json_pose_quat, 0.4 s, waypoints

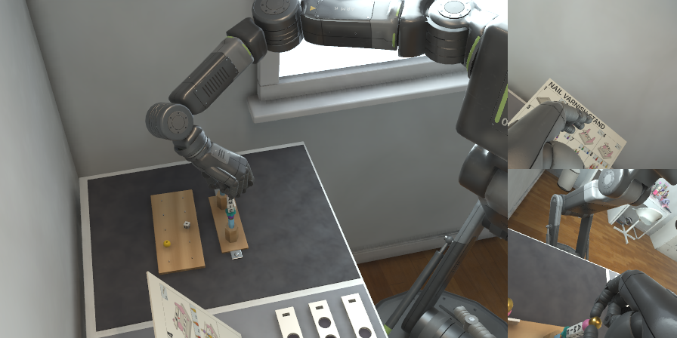R 388 -428 157, -1 -1 -100, -63 77 0, 2, tips 18 34 105, 18 57 107, 7 44 70, -10 40 62, -21 39 56. L 511 105 386, -5 -98 -17, -100 5 1, 96, tips 15 12 123, 21 -106 124, 4 -106 125, -13 -107 122, -28 -104 102. Base. Camera 944 234 1088, -48 -51 -71, -73 69 0
{"right": {"position": [0.388, -0.428, 0.157], "rotation": [0.004, 0.337, -0.941, 0.001], "gripper": 0.002, "thumb": [0.018, 0.034, 0.105], "index": [0.018, 0.057, 0.107], "middle": [0.007, 0.044, 0.070], "ring": [-0.010, 0.040, 0.062], "little": [-0.021, 0.039, 0.056]}, "left": {"position": [0.511, 0.105, 0.386], "rotation": [0.469, 0.531, -0.553, 0.439], "gripper": 0.096, "thumb": [0.015, 0.012, 0.123], "index": [0.021, -0.106, 0.124], "middle": [0.004, -0.106, 0.125], "ring": [-0.013, -0.107, 0.122], "little": [-0.028, -0.104, 0.102]}, "base": [0.000, 0.000, 0.000]}

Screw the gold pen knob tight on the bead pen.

{"right": {"position": [0.389, -0.430, 0.157], "rotation": [0.002, -0.084, -0.996, -0.002], "gripper": 0.000, "thumb": [0.018, 0.040, 0.103], "index": [0.020, 0.051, 0.105], "middle": [0.007, 0.044, 0.066], "ring": [-0.010, 0.040, 0.058], "little": [-0.021, 0.040, 0.053]}, "left": {"position": [0.511, 0.105, 0.387], "rotation": [0.469, 0.530, -0.553, 0.440]}}
